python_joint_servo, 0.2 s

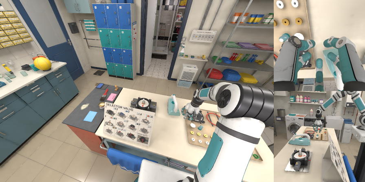R joints 10 29 103 1 47 -43, 586 -88 164, 0 1 -100, 84 54 1, 43, tips 0 -29 146, 28 -9 147, 17 24 146, -17 24 146, -28 -9 146. Torso joints 767. Base. Head 15 41. Camera 24 208 861, 72 19 -66, 26 -97 0
arm.servo_j([0.172, 0.513, 1.801, 0.012, 0.825, -0.754])
arm.gripper.move(0.043)
arm.move_thumb(0.000, -0.029, 0.146)
arm.move_index(0.028, -0.009, 0.147)
arm.move_middle(0.017, 0.024, 0.146)
arm.move_ring(-0.017, 0.024, 0.146)
arm.move_little(-0.028, -0.009, 0.146)
torso.move(0.767)
base.move(0.000, 0.000, 0.000)
head.move(0.263, 0.722)

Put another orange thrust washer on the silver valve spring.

arm.servo_j([0.274, 0.511, 1.819, 0.004, 0.815, -0.856])
